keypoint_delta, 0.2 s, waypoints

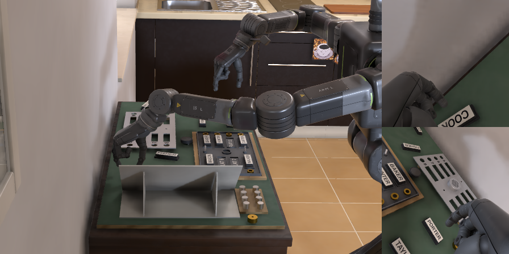R 140 659 2062, 0 100 0, -89 0 -46, 50, tips 15 2 124, 15 91 125, 6 44 74, -10 40 66, -21 39 60. L -155 756 1628, 1 100 0, 99 -1 -13, 26, tips 15 -18 124, 15 -76 125, 6 -44 74, -10 -40 66, -21 -39 59. Base. Camera 804, 1 37 93, 100 -3 0

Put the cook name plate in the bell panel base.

R500500500t500501500i500500500m499499500r500500500l500500500 L502512501491501501504500499t500495500i500504500m500500500r500500500l500500500 B500500500
